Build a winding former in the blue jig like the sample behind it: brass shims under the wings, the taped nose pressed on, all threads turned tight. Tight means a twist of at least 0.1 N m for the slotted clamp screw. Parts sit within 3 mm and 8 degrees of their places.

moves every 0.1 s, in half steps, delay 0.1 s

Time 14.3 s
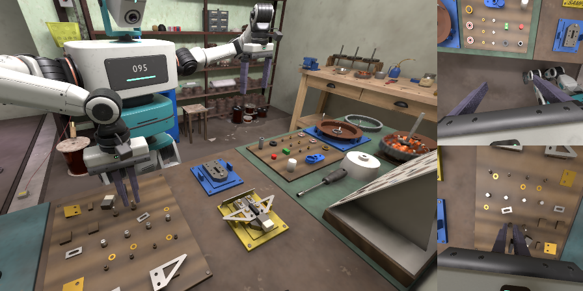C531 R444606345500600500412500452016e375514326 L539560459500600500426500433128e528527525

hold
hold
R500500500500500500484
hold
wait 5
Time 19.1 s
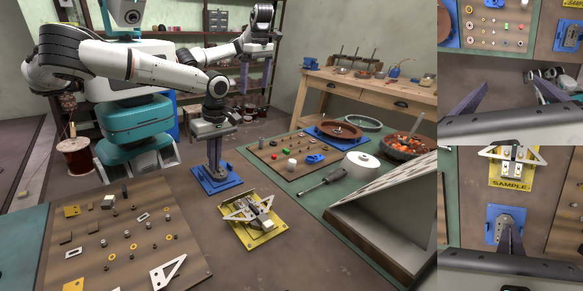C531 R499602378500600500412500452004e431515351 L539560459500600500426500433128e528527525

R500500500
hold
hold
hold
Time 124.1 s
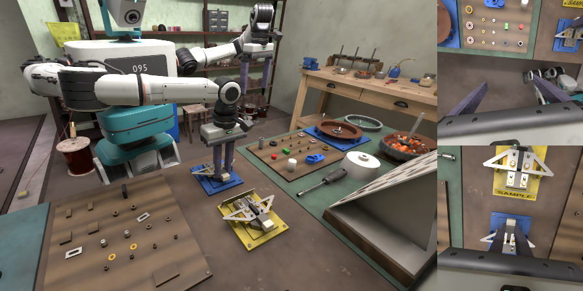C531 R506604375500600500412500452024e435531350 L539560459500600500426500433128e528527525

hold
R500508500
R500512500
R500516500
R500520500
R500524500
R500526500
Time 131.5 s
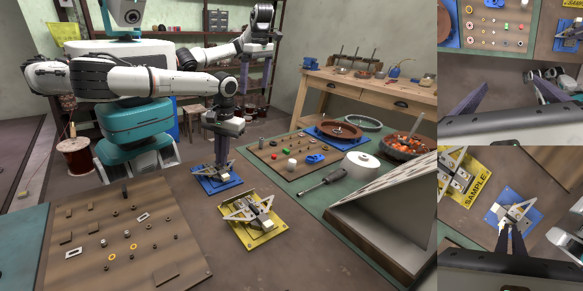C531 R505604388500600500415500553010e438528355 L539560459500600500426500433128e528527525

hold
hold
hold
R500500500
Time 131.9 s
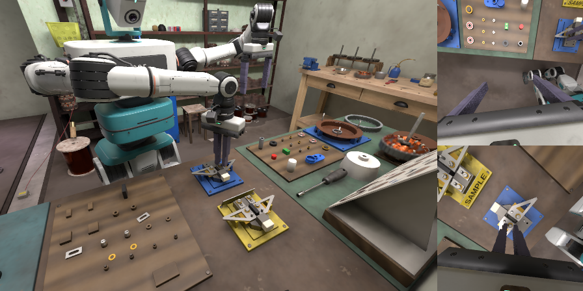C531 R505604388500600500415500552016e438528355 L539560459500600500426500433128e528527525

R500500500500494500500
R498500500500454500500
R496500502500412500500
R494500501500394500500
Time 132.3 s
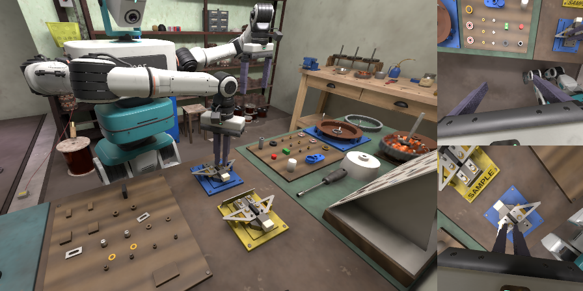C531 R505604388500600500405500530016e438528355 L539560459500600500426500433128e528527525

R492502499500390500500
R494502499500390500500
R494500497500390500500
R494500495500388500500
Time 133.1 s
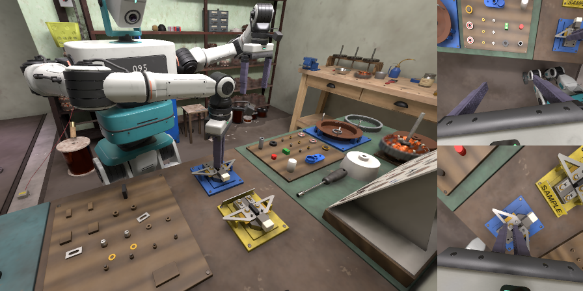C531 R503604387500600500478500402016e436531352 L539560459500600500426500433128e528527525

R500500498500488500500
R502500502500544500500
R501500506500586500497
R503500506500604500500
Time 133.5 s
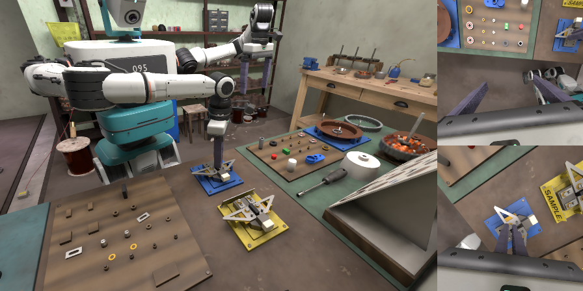C531 R502604387500600500473500404010e436531352 L539560459500600500426500433128e528527525

R503500506500608500500
R505500507500610498500
R506500505500612498500
R506500503502612500500
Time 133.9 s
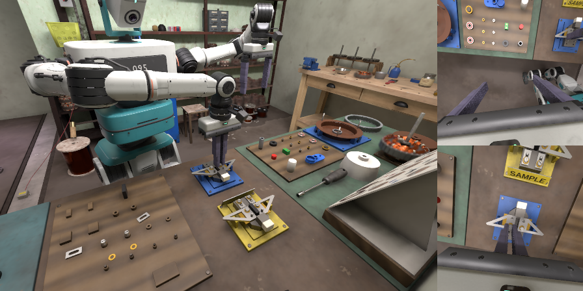C531 R503604388500600499411500455009e437530353 L539560459500600500426500433128e528527525

R506500503502610500500
R506500501500610498500e503486506
R506500501500602498506
R504500500500562500500
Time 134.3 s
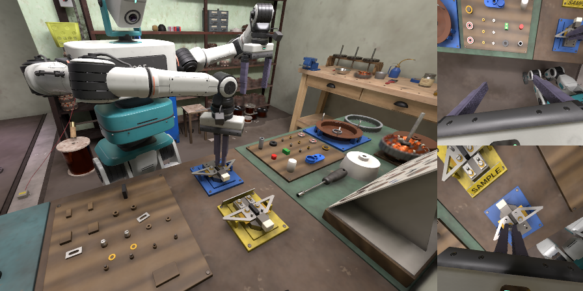C531 R505605388500600500407500535009e438528355 L539560459500600500426500433128e529527525

R502500502500512500500
R498500502500456500500
R494500499500414500500
R494500499500396500500
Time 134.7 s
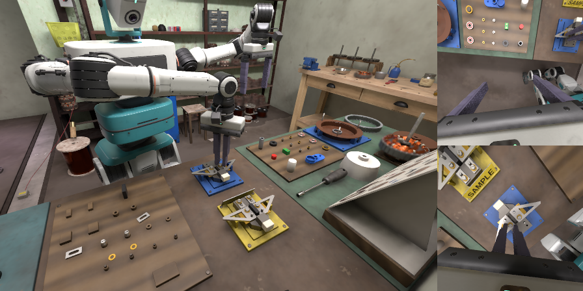C531 R505605388500600500405500530015e438527355 L539560459500600500426500433128e528527525

R494500499500390500500
R494500497500388500500
R494500497500390500500
R494500495500390500500
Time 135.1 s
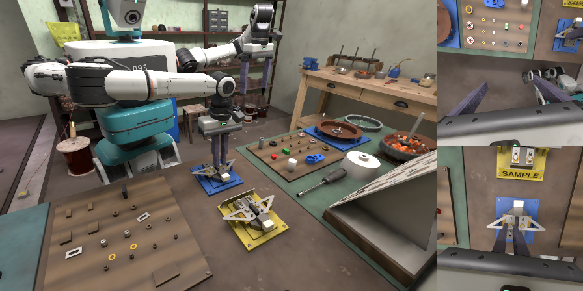C531 R503604388500600500413500450015e437529353 L539560459500600500426500433128e528527525

R497500494500390500500
R499500494500390502500
R498500496498398502493
R498500498500438500500
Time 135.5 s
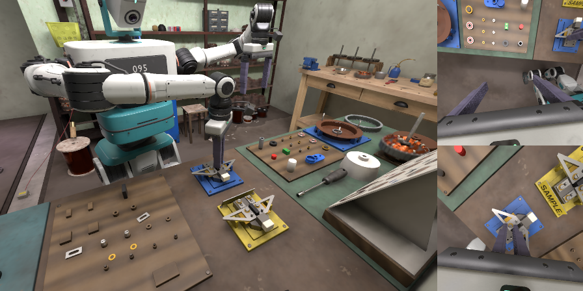C531 R503604387500600500478500402015e436531352 L539560459500600500426500433128e528527525

R500500500500488500500
R502500502500544500500
R502500504500584500500
R501500506500604500497e502486504
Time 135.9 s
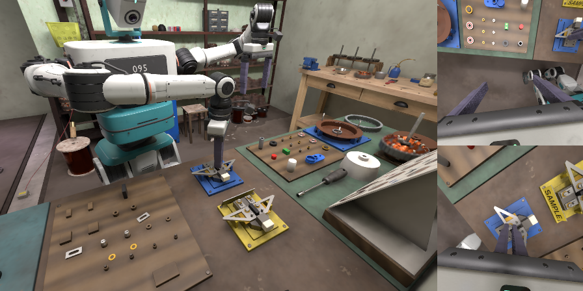C531 R503604387500600500472500404010e436532352 L539560459500600500426500433128e529527525

R503500506500610500500
R505500507500610500500
R506500505500610500500
R506500505500610498500
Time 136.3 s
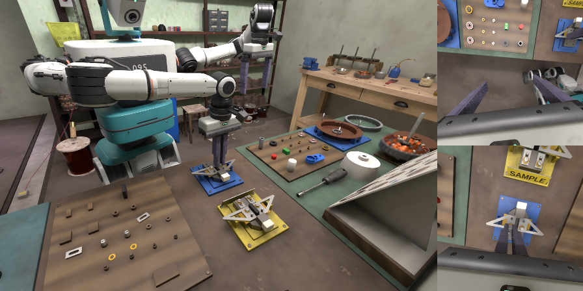C531 R503604388500600500411499455009e437529353 L539560459500600500426500433128e528527525

R506500503500610498500
R506500501500610500500
R506500501502604500500
R504500500500564498500
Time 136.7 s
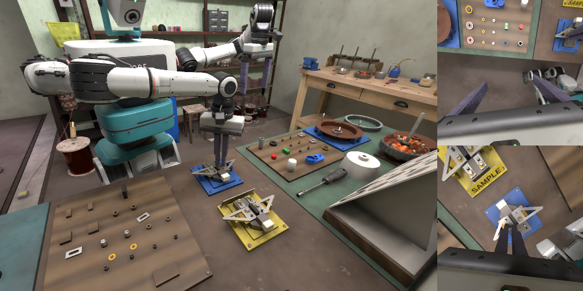C531 R505605388499600499406500535009e438528355 L539560459500600500426500433128e528527525

R502500502500522498500
hold
hold
R502500502502500500506
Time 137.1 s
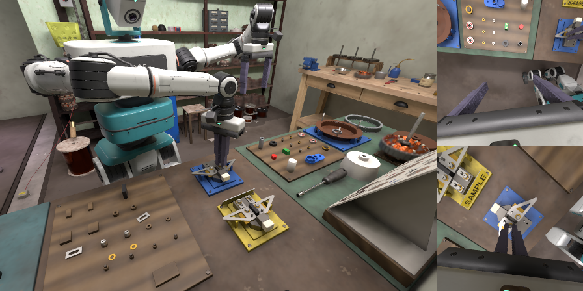C531 R505605388500600499415500553009e438528355 L539560459500600500426500433128e528527525

hold
hold
hold
hold
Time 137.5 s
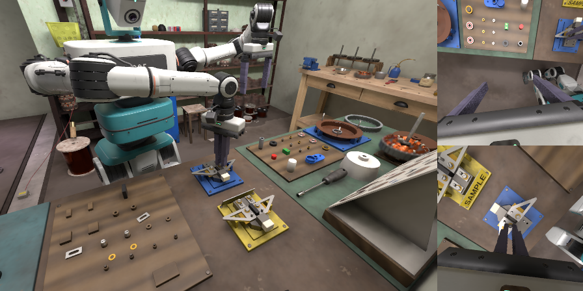C531 R505605388500600500415500553015e438528355 L539560459500600500426500433128e528527525

hold
R498500498500490500500
R496500500500452500500
R496500502500412500500
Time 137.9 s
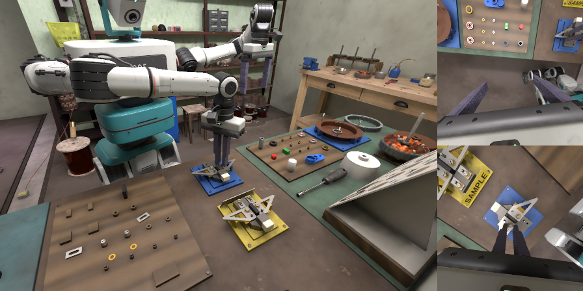C531 R505605388500600500411500546015e438528355 L539560459500600500426500433128e528527525

R494500501500394500500
R494500499500390500500
R494500497500390500500
R494500497500390500500
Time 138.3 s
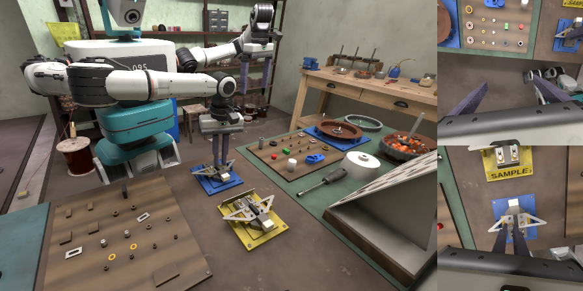C531 R504604388500600500405500469015e437530354 L539560459500600500426500433128e528527525

R494500495498390500500
R496500496498388500500
R496500496500388500500
R499500494500398500493
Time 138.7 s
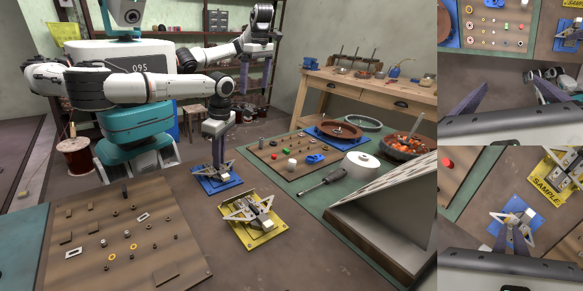C531 R503604387500600500460500409015e436531352 L539560459500600500426500433128e528527525

R500500496500438500500
R500500500500488502500
R500500502500544502500
R501500506500586500497e502490504
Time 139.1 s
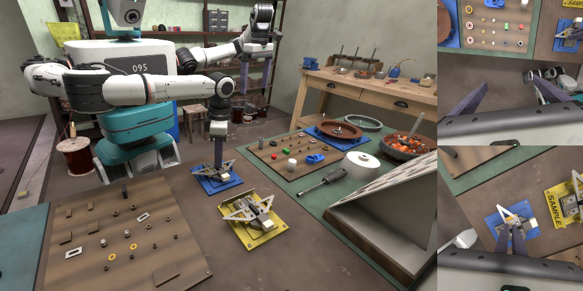C531 R502604386500600500489500401010e436532352 L539560459500600500426500433128e528527525

R503500506500604500500
R503500506500610500500
R505500507500612500500
R506500505500610498500
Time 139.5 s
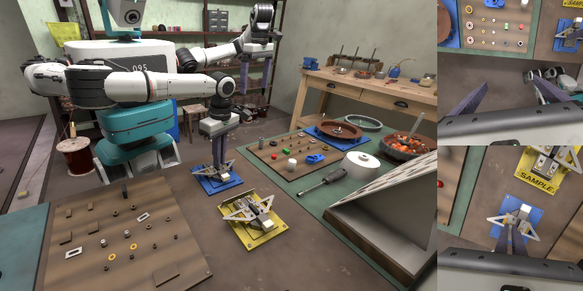C531 R503605387500600500422500438010e437530353 L539560459500600500426500433128e528527525

R506500505500610498500
R506500503500610500500
R506500501502610500500
R506500501502602498506e502486504
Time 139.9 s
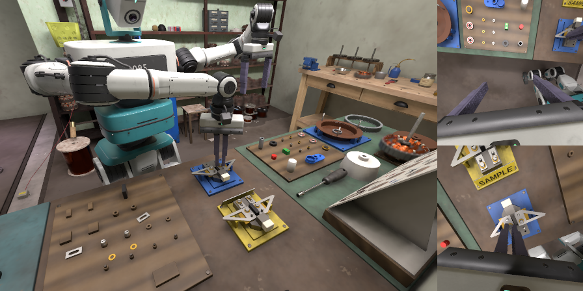C531 R504605388500600499401500516010e438529354 L539560459500600500426500433128e528527525

R504500500500562498500
R502500502500512500500
R500500502500456500500
R496500502500414500500
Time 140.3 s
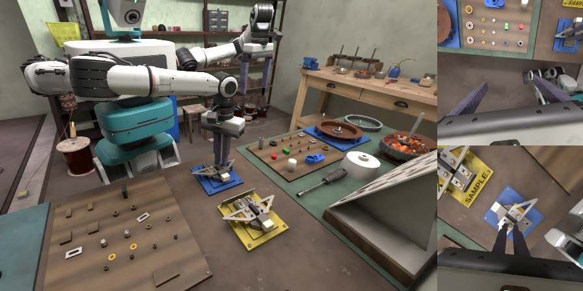C531 R505605388500600500411500546016e438527355 L539560459500600500426500433128e528527525

R494500499500396500500
R492500497500390500500
R492500497500390500500
R494500497500390500500
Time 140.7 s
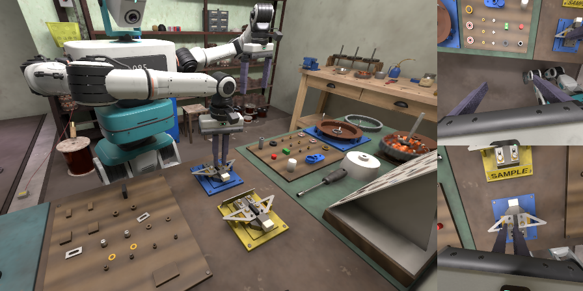C531 R503605388500600500405500469016e437529354 L539560459500600500426500433128e528527525

R496500496500390500500
R497500494498388500500
R497500494498388500500
R498500496500398502493
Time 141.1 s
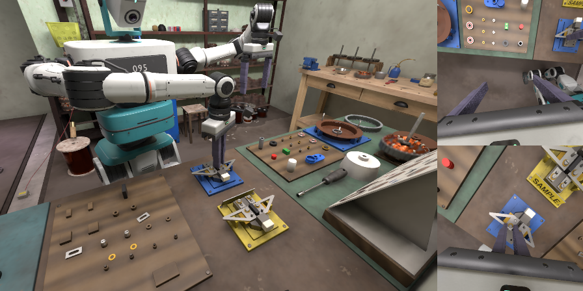C531 R503604387501600500460500409016e436531352 L539560459500600500426500433128e528527525

R500500498500438502500
R500500500500488500500
R500500502500544500500
R501500506500586500497
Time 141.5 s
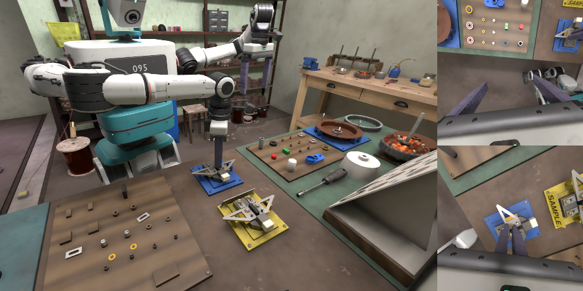C531 R503604386500600500489500401010e436532352 L539560459500600500426500433128e528527525

R501500506500604500500
R503500506500610498500
R503500506500610500500e505488509
R506500505502610500500
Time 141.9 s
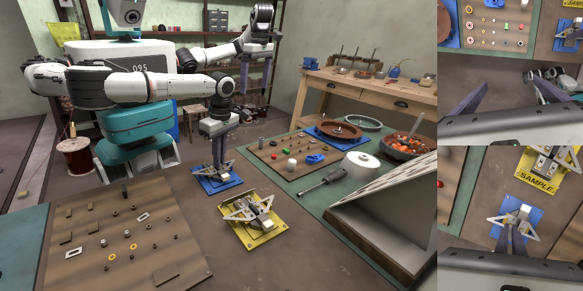C531 R503605387500600499422500437009e437531353 L539560459500600500426500433128e528527525

R506500505502610500500
R506500503500610498500
R506500501500610498500
R506500501500604500500
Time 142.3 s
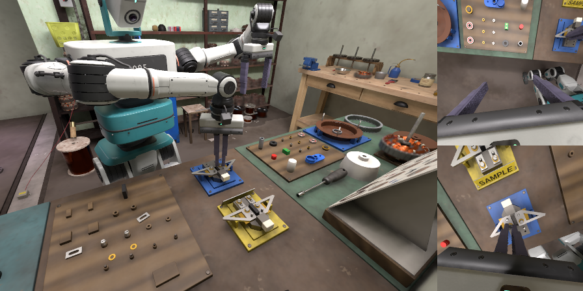C531 R504605388500600499401500516009e438529354 L539560459500600500426500433128e528527525

R504500500500564500500
R502500502500522498500
R502500502502504498500
hold
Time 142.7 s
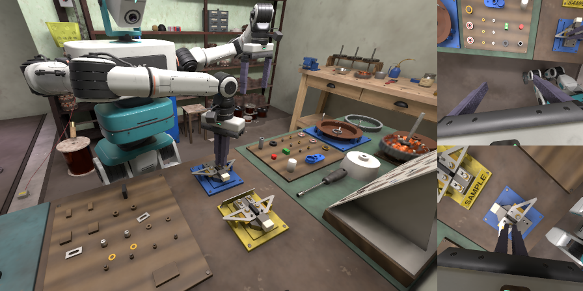C531 R505605388500600499415501553009e438528355 L539560459500600500426500433128e528527525

hold
R502500502500498500506
hold
hold
hold
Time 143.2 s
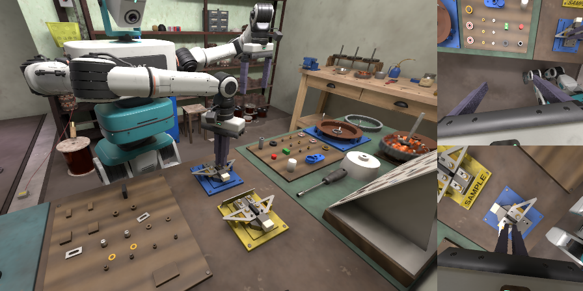C531 R505605388500600499415500553009e438528355 L539560459500600500426500433128e528527525

hold
hold
R498498498500492500500
R496498500500454500500
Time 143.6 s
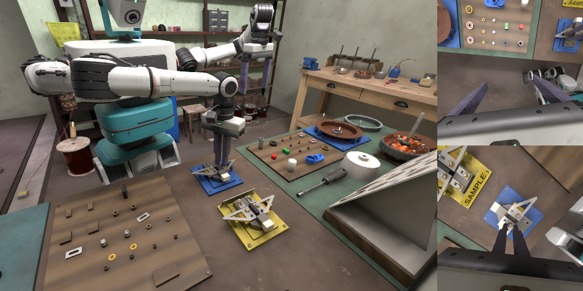C531 R505605388500600500415500553015e438528355 L539560459500600500426500433128e528527525

R496500502500412500500
R494502499500392500500
R494500499500390500500
R494500499500390500500
